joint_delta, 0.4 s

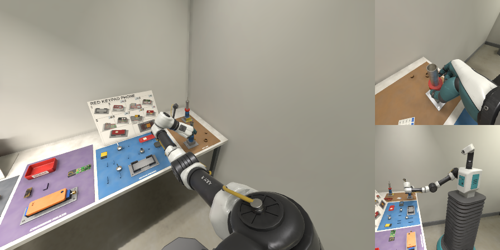R joints 51 15 42 -42 -107 156, 513 -531 112, 20 -62 -76, -95 -31 0, 22, tips 14 21 124, 14 72 125, 7 45 63, -10 43 56, -22 42 50. Torso joints 344. Base. Head -43 35. Camera 76 -65 638, 57 -56 -59, -69 -73 3

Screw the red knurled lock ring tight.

R501501498502500499507t500494500i500506500m500499501r500500500l501499501 B500500500
